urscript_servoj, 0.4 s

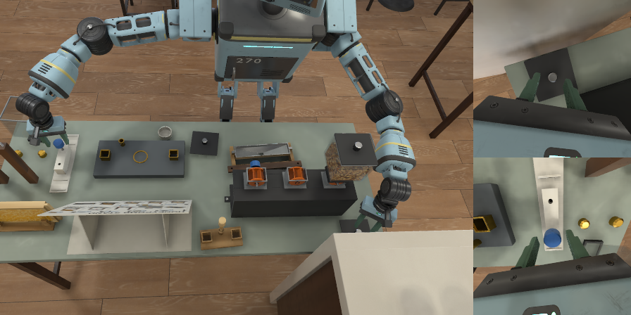R joints 69 86 -62 57 97 -75 -40, 343 -759 103, 0 0 -100, 17 -99 0, 54. L joints 89 34 -62 50 73 -68 -20, 688 354 72, 28 -16 -95, -50 -87 0, 47. Torso joints 431. Base. Camera 1058 -223 1210, -50 10 -86, 5 100 8
servoj([1.2101, 1.4970, -1.0764, 0.9910, 1.6851, -1.3066, -0.7065]) # right
rq_move(130) # right
servoj([1.5478, 0.6018, -1.0906, 0.8682, 1.2656, -1.1858, -0.3517]) # left
rq_move(147) # left
set_torso([0.431])
set_base([0.000, 0.000, 0.0000])

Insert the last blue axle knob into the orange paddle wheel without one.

servoj([1.1903, 1.4795, -1.0840, 0.9708, 1.6943, -1.2783, -0.7152]) # right
